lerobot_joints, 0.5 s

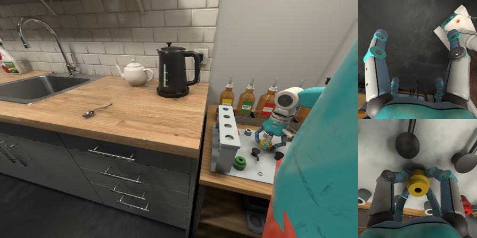R joints -34 51 12 93 57 -68 -16, 135 -618 24, 0 0 -100, 100 -1 0, 37, tips 0 -24 123, 25 0 123, 0 27 123, -26 0 123. L joints 66 59 -59 89 -96 92 -48, 507 315 291, 0 0 -100, 0 -100 0, 126, tips 0 73 123, 73 0 123, 0 -73 123, -73 0 123. Torso joints 560. Base. Head -47 33. Camera 136 -65 415, 57 -61 -54, -73 -68 0
{"right_j1.pos": -34.2, "right_j2.pos": 51.4, "right_j3.pos": 11.5, "right_j4.pos": 92.6, "right_j5.pos": 57.2, "right_j6.pos": -68.1, "right_j7.pos": -15.9, "right_grip.pos": 30, "right_thumb_x.pos": 0.0, "right_thumb_y.pos": -23.7, "right_thumb_z.pos": 122.9, "right_index_x.pos": 25.3, "right_index_y.pos": 0.0, "right_index_z.pos": 122.7, "right_middle_x.pos": 0.0, "right_middle_y.pos": 27.0, "right_middle_z.pos": 122.7, "right_ring_x.pos": -25.5, "right_ring_y.pos": 0.0, "right_ring_z.pos": 122.7, "left_j1.pos": 65.8, "left_j2.pos": 59.0, "left_j3.pos": -59.3, "left_j4.pos": 89.0, "left_j5.pos": -95.6, "left_j6.pos": 91.5, "left_j7.pos": -48.1, "left_grip.pos": 100, "left_thumb_x.pos": 0.0, "left_thumb_y.pos": 72.7, "left_thumb_z.pos": 123.1, "left_index_x.pos": 72.8, "left_index_y.pos": 0.0, "left_index_z.pos": 123.1, "left_middle_x.pos": 0.0, "left_middle_y.pos": -72.8, "left_middle_z.pos": 123.1, "left_ring_x.pos": -72.8, "left_ring_y.pos": 0.0, "left_ring_z.pos": 123.1, "t1.pos": 560.3, "forward.pos": 0.0, "left.pos": 0.0, "turn_left.pos": 0.0, "pan.pos": -47.1, "tilt.pos": 33.0}

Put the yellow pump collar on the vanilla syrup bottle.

{"right_j1.pos": -36.8, "right_j2.pos": 55.0, "right_j3.pos": 15.8, "right_j4.pos": 97.8, "right_j5.pos": 60.6, "right_j6.pos": -72.3, "right_j7.pos": -13.5, "right_grip.pos": 17, "right_thumb_x.pos": 0.0, "right_thumb_y.pos": -1.6, "right_thumb_z.pos": 111.5, "right_index_x.pos": -5.8, "right_index_y.pos": 0.0, "right_index_z.pos": 105.3, "right_middle_x.pos": 0.0, "right_middle_y.pos": -3.9, "right_middle_z.pos": 105.4, "right_ring_x.pos": 5.6, "right_ring_y.pos": 0.0, "right_ring_z.pos": 105.3, "left_j1.pos": 65.8, "left_j2.pos": 58.9, "left_j3.pos": -59.3, "left_j4.pos": 88.9, "left_j5.pos": -95.6, "left_j6.pos": 91.5, "left_j7.pos": -48.1, "left_grip.pos": 100, "left_thumb_x.pos": 0.0, "left_thumb_y.pos": 72.7, "left_thumb_z.pos": 123.1, "left_index_x.pos": 72.8, "left_index_y.pos": 0.0, "left_index_z.pos": 123.1, "left_middle_x.pos": 0.0, "left_middle_y.pos": -72.8, "left_middle_z.pos": 123.1, "left_ring_x.pos": -72.8, "left_ring_y.pos": 0.0, "left_ring_z.pos": 123.1, "t1.pos": 560.3, "forward.pos": 0.0, "left.pos": 0.0, "turn_left.pos": 0.0, "pan.pos": -47.0, "tilt.pos": 33.0}
